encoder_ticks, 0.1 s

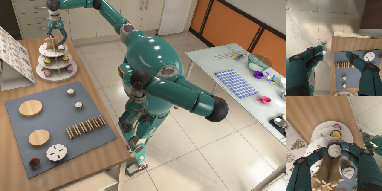R joints 91 99 -73 93 -75 92 42, 429 -480 206, 1 0 -100, -90 44 -1, 37, tips 0 -28 145, 12 26 147, -12 27 146. L joints 93 113 -54 124 -60 102 39, 294 381 284, 0 1 -100, 100 1 0, 60, tips 0 39 145, 12 -38 147, -12 -38 146. Torso joints 470. Base. Camera 599 854 981, -41 -60 -69, -88 46 13
3084,3173,1220,3109,1195,3100,2524,37,0,-28,145,12,26,147,-12,27,146,3101,3335,1429,3458,1368,3206,2497,60,0,39,145,12,-38,147,-12,-38,146,470,0,0,2048

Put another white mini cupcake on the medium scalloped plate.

3081,3174,1219,3109,1195,3096,2524,33,0,-26,145,12,24,147,-12,25,146,3101,3335,1429,3458,1368,3206,2497,60,0,39,145,12,-38,146,-12,-38,146,470,0,0,2048
